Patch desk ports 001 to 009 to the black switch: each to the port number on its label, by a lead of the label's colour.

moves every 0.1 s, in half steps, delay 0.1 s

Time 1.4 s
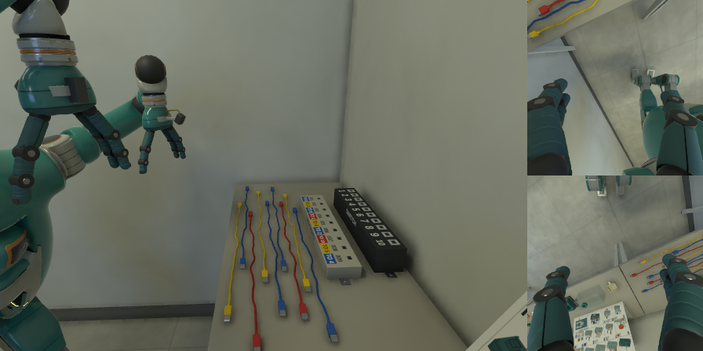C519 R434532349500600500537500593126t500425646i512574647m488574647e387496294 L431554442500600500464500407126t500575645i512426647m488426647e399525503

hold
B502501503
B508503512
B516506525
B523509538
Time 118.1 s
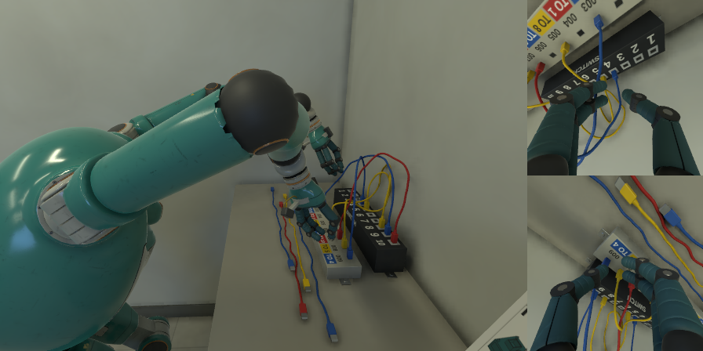C519 R536591404541591502430530565018t500482645i512517646m488517647e501510334 L558568472554584492548478585020t500518646i512481647m488482647e457516506

R482508516475478520500 L452472537515514513500
R482510516475478520500 L460504551518518516500
R482510516475480520500e508500553 L467528561521520519500
R482508516475480520500 L469540567522520521500
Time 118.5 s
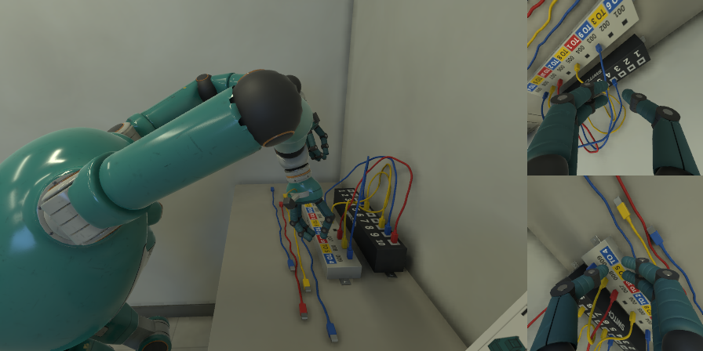C519 R532593407528596490417529547018t500482645i512517646m488517647e503510344 L547561480545589496558474577019t500518646i512482647m488482647e451511510

R484508515477478519500 L468542568525520521500
R483508514477478519500 L468544565525522521500
R483508511475480520500 L469544567523522519500
R484506509475480520500 L468544568523520519500
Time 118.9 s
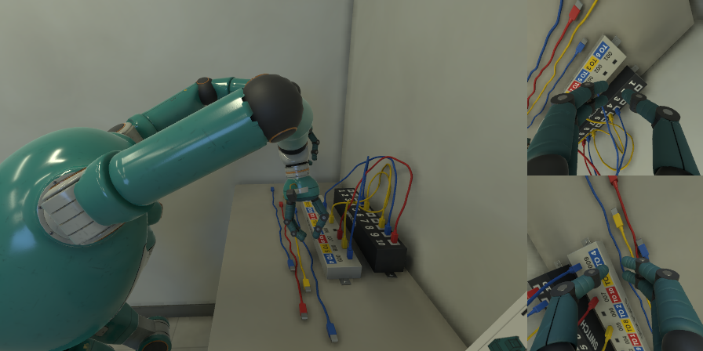C519 R527595410517596476407523528018t500482645i512517646m488517647e504511356 L539570494531595506574473562019t500518646i512482647m488482647e450514513

R486506508477478519500t500496500i500504500m500504500 L467542567522522521500
R486506505477478519500t500492500i500508500m500507500 L469542564523522522500e498510507
R484506507475478520500t500493500 L470542561523520519500e497504506
R486506508474478519500 L471536551523520519500
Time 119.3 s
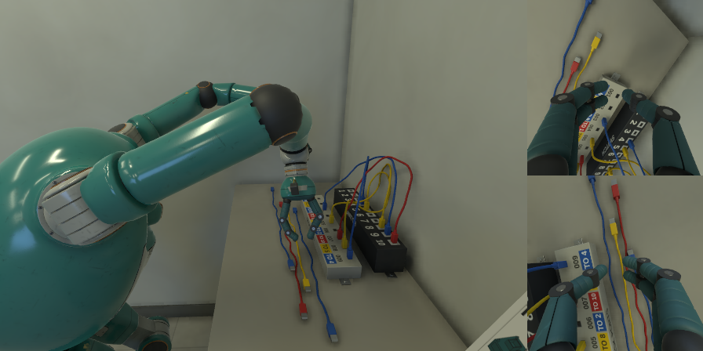C519 R524596412508592461401512510024t500479646i512520646m488520647e505515366 L532579509517597518586476545019t500518646i512482647m488482647e449517516

R484506507475480518500 L473530544523522519500
R484506507477480519500 L476524533525522521500
R484506507475480520500e493522551 L476522525525522521500t500504500i500496500m500496500
R484506507475478520500e490520553 L478520520522522521500t500507500i500493500m500493500
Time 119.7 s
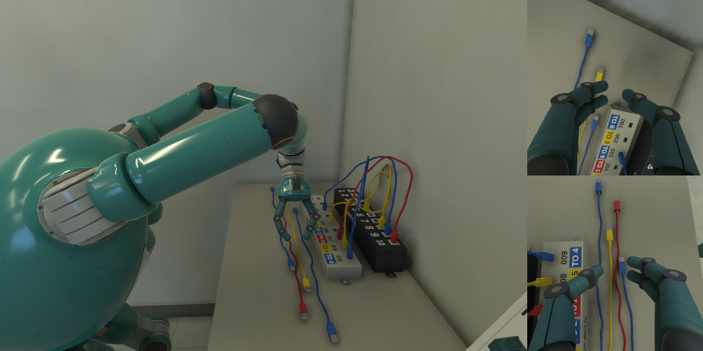C519 R520597413503584445400498493033t500474646i512525646m488524647e505520377 L525586519507594533595484526019t500518646i512482647m488482647e450518517

R484506507477478519500e490520548 L478520520522522521500
R484506507477480519500e486518549 L478520520523520519500
R486510505477480519500e481516553 L477522519523520519500
R488514505480482516500e483518546 L477522522522522521500
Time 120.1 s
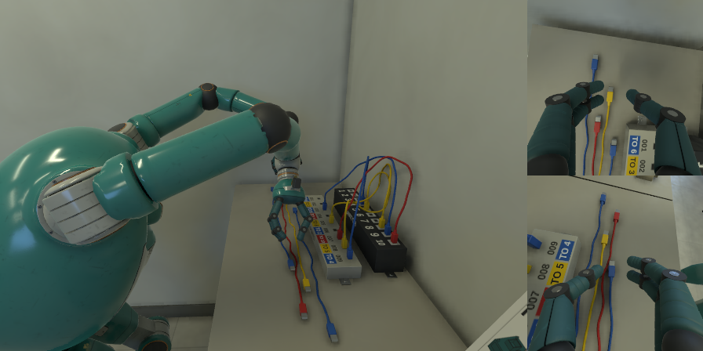C519 R517598414501572431404481479033t500474646i512525646m488524647e502524388 L520590524499588548600496509032t500525646i512476647m488476647e451518515

R490518504483484514500e490526534 L477518522522522521500
R493520501487488509500 L475522520523522519500
R499514501491494505500 L477522519523522519500
R500508500497498503500 L477520522522522521500
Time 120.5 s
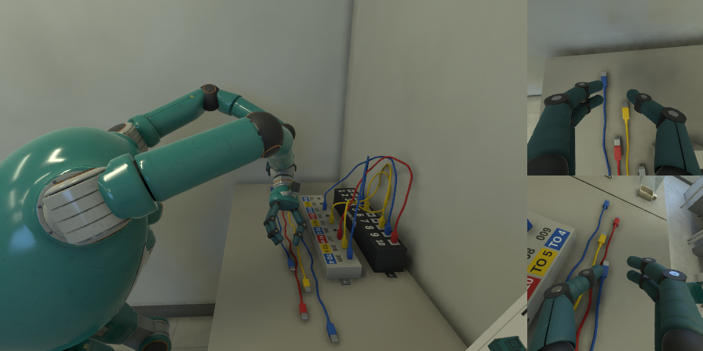C519 R515601414503563422410468471033t500474646i512525646m488524647e500529395 L515594529496578562599511493033t500525646i512475647m488475647e452519514

L478522520522520521500e506514500
L481526515519518518500e505524506
L487528509516516515500e508524503
L493520507511510509500
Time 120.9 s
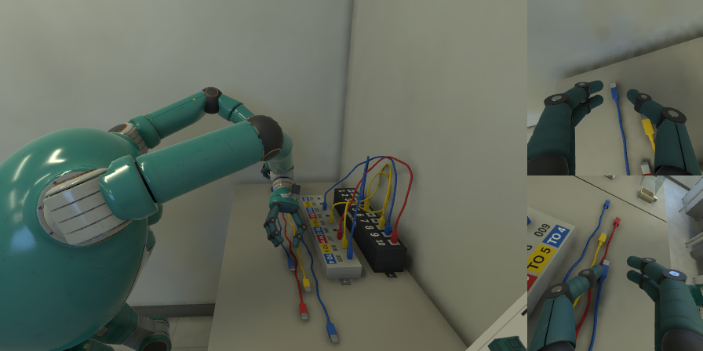C519 R515602414503561421410466471033t500474646i512525646m488524647e500531396 L511599533495566575594528481033t500525646i512475647m488475647e454522514

L499516501507506504500
hold
L500504500
hold
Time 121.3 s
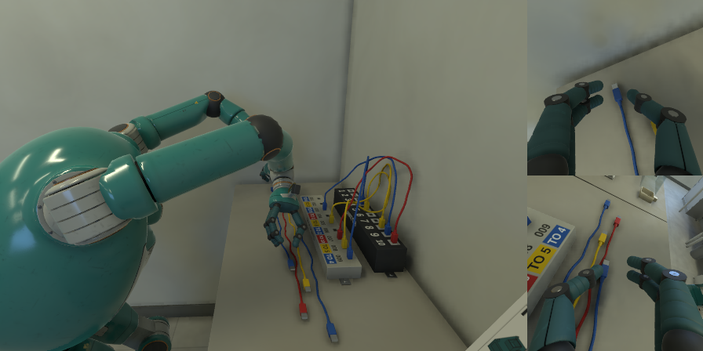C519 R515602414503562421410466471033t500474646i512525646m488524647e500530396 L510602534496562579592533478033t500525646i512475647m488475647e455525514

hold
R503508497500496500500t500505500i500495500m500494500 L500504503t500495500i500506500m500505500
R506518495500494500500 L498510504
R509526492500492500500t500505500m500494500 L497516508t500495500m500505500
R509530492500490500500t500502500i500499500m500499500 L497520511t500499500i500501500m500501500e497518511
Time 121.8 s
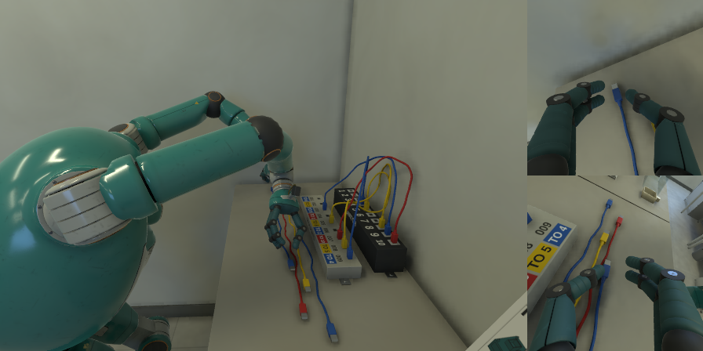C519 R515604414505562421411467469027t500478646i512522646m488521647e500531396 L510603535496562579592533478026t500522646i512479647m488478647e455525514

R509532492500492500500t500506498i500495499m500495498 L497522511t500493498i500505498m500505499e498524513
R506530495500494500500t500502500i500497500m500499500 L498522510t500498500i500502500m500503500e498524513
R504524499t500505499i500496499m500495499 L500516506500502500500t500494498i500505499m500504499
R501522499t500499501i500500501m500501501 L498518504t500501501i500499501m500499501
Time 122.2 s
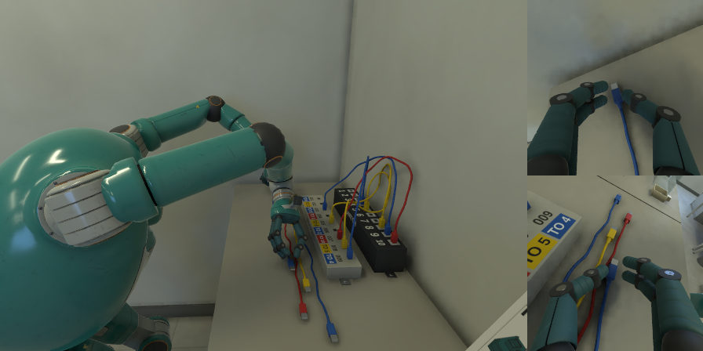C519 R517610412509562422413467464018t500483645i512518646m488517646e501534396 L509607537496562579592533478017t500517645i512483646m488483646e455529516

R499516499 L500518500m500500501
R497508500 L501516499i500498500
R494508500m500501500 L500512500
R492508500t500502501i500495500m500495500 L500508500t500496500i500505500m500505500
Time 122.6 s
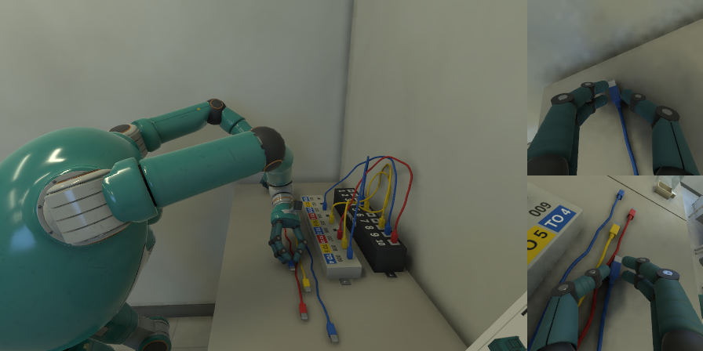C519 R517613412510561422413467463017t500484645i512518647m488517647e501536396 L509611538497562579592533478018t500518645i512483646m488483647e456532516

Rt500503501i500494500 L500506500t500495500i500504500m500506499
R494510500i500494500m500494500 L500506500t500495500i500504500m500506499
R496512498t500504501i500494500m500494500 L500506500t500496500i500505500m500506499
R496512498t500499500i500494499m500499499 L499506501t500501500m500501500
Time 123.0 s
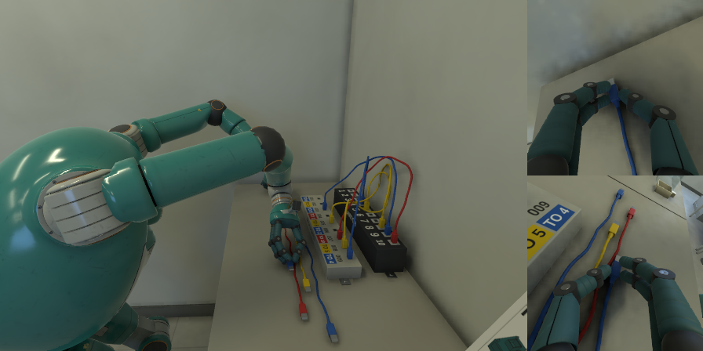C519 R517613412510562422413468463010t500486645i512513647m488513647e501536396 L509612538497561579592533478010t500513645i512486646m488486647e456532516

R496512498i500494499 L499508501i500505500
Ri500494500m500499499 Li500505500
Ri500495500 Li500505500
R494512500t500498501i500495500m500499500 Lt500501501i500501500m500503499
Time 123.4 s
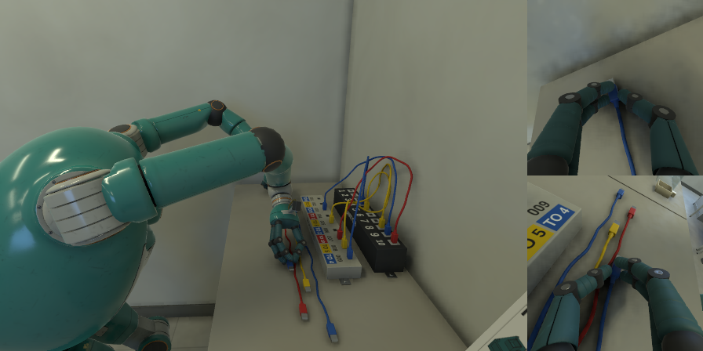C519 R517614412510561422413468463006t500487644i512506647m488514647e501537396 L509612538497561579592533478007t500513645i512491647m488486647e456533516

Ri500499500 Lt500489495i500508495m500512495
Rt500511495i500491495m500488495 Lt500477488i500517490m500522490
Rt500523488i500482489m500478490 Lt500469480i500523486m500529485
Rt500530481i500476484m500472485 Lt500473482i500517490
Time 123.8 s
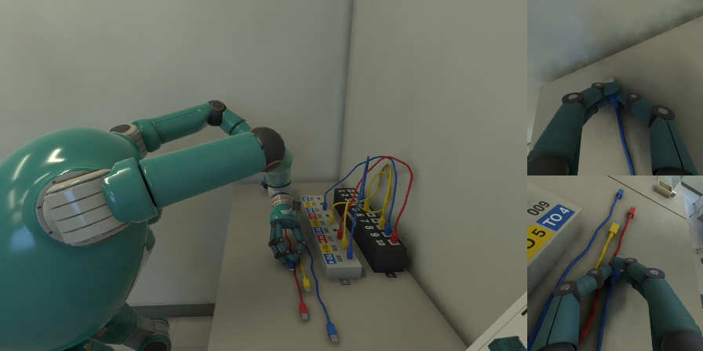C519 R517614412510561422413468463003t500488644i512502646m488513647e501537396 L509612538497561579592533478000t500509643i512500643m488486647e456533516

Rt500528483i500481488 Lt500474483m500531484
R497508500i500484490m500472486 Lt500475484
Rt500526484
R497506500 L497504500
